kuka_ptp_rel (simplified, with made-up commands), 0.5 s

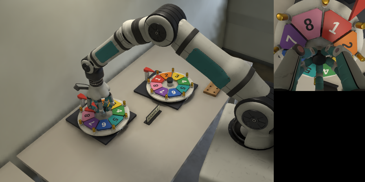R joints 6 51 79 0 50 120, 695 -62 82, 0 0 -100, -59 -81 0, 27, tips 0 -21 147, 19 -6 146, 12 17 146, -13 18 146, -21 -7 147. Torso joints 708. Base. Camera 84 635 912, 40 -66 -63, -89 -46 -7

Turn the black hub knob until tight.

PTP_REL {A1 0.09, A2 0.13, A3 -0.20, A4 0.38, A5 0.14, A6 42.15}
GRIP(12.8)
SET_middle({middle_x 1.3, middle_y 0.2, middle_z 0.9})
